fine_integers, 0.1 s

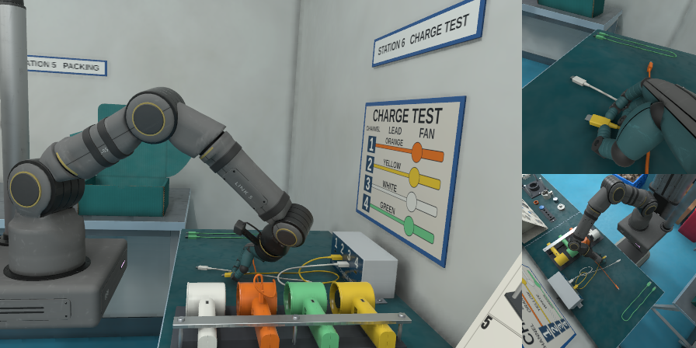R 420 27 12, -54 8 -84, 14 99 0, 2, tips 14 28 90, 16 49 91, 6 37 59. Base. Camera 345 -799 356, 15 98 -14, 99 -14 5
42014,2701,1169,-1862,-25610,-554,245,1448,2777,8985,1557,4858,9125,566,3705,5865,0,0,0

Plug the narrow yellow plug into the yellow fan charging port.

42003,2707,1794,-1863,-25595,-544,0,1463,2932,8971,1560,4638,9090,566,3705,5565,1,-3,1
